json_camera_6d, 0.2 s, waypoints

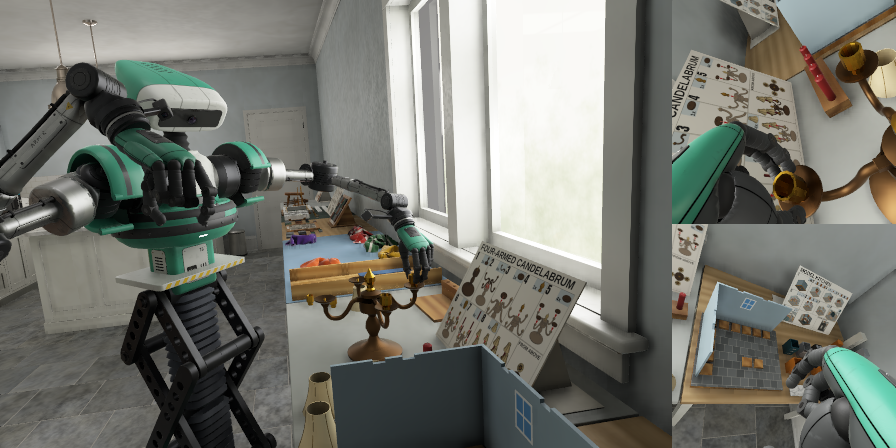R -221 -5 618, 8 98 16, 92 -1 -39, 40, tips 15 9 117, 15 85 118, 6 43 74, -10 40 66, -22 39 59. L 211 142 1176, 8 98 16, -39 -12 91, 31, tips 15 -24 124, 24 -70 125, 6 -70 125, -9 -40 66, -21 -39 59. Base. Camera 538, -8 -98 -16
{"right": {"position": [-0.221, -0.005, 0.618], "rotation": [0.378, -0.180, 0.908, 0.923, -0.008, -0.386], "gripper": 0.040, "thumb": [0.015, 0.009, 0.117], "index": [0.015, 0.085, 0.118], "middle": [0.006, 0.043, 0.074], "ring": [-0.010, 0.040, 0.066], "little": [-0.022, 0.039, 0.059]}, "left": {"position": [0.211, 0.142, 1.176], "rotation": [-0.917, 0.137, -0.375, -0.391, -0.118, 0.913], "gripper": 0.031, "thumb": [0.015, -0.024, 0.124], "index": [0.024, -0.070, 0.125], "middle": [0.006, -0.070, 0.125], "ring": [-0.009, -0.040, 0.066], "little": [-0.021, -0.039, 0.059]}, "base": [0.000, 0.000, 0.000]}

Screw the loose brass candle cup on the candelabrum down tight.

{"right": {"position": [-0.220, -0.005, 0.618], "rotation": [0.378, -0.180, 0.908, 0.922, -0.008, -0.386], "gripper": 0.041, "thumb": [0.015, 0.009, 0.117], "index": [0.015, 0.084, 0.118], "middle": [0.006, 0.044, 0.073], "ring": [-0.010, 0.040, 0.066], "little": [-0.021, 0.039, 0.059]}, "left": {"position": [0.210, 0.142, 1.175], "rotation": [-0.782, 0.161, -0.602, -0.618, -0.073, 0.783], "gripper": 0.008, "thumb": [0.016, -0.032, 0.123], "index": [0.024, -0.064, 0.125], "middle": [0.006, -0.064, 0.125], "ring": [-0.009, -0.040, 0.066], "little": [-0.021, -0.039, 0.059]}, "base": [0.000, 0.000, 0.000]}
